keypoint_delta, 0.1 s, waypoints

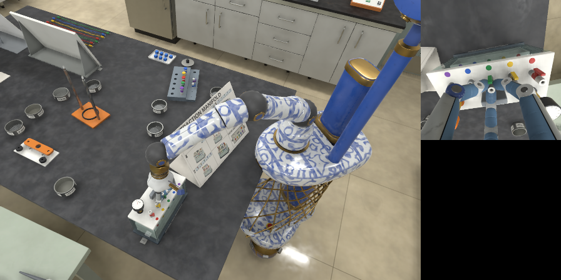R -145 946 498, -5 100 0, -91 -4 -42, 5, tips 0 -11 146, 10 6 146, -7 5 145. Base. Camera 1924, 3 78 63, 100 -4 0

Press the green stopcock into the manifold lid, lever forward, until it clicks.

R499499500497500497506501502t500509496i488492493m511494493 B500500501
